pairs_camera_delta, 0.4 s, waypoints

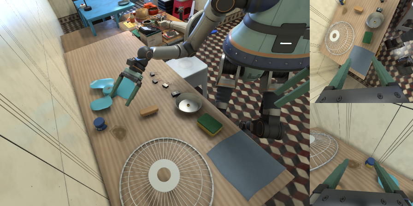R -155 -18 704, -49 87 -3, -83 -45 32, 80. L 365 -18 468, -39 60 70, 51 -49 70, 64. Camera 647, -11 -65 -75

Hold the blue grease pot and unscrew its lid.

R: position x=-71 y=+66 z=+55 rotation rx=-4.4 ry=+19.2 rz=+16.5 | L: position x=-34 y=+18 z=+35 rotation rx=-8.1 ry=+22.2 rz=+13.3
